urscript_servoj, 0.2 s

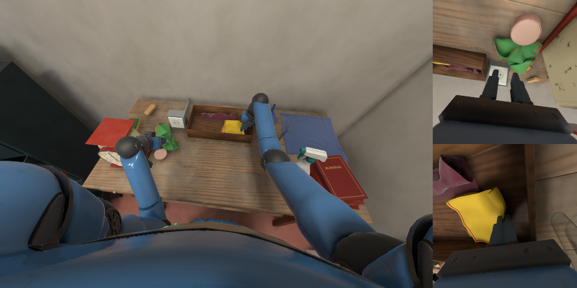R joints -8 46 54 13 -97 -169, 680 -85 29, 0 23 -97, -3 -97 -23, 4. L joints 24 -2 140 16 -99 -16, 470 324 139, 67 0 -75, 1 100 0, 28. Torso joints 653. Base. Camera 100 9 707, 55 7 -83, 12 -99 0
servoj([-0.1321, 0.7979, 0.9393, 0.2277, -1.6995, -2.9411]) # right
rq_move(245) # right
servoj([0.4247, -0.0328, 2.4441, 0.2856, -1.7222, -0.2875]) # left
rq_move(178) # left
set_torso([0.653])
set_base([0.000, 0.000, 0.0000])

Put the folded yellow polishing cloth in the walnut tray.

servoj([-0.1326, 0.7972, 0.9373, 0.2262, -1.6981, -2.9413]) # right
rq_move(185) # right
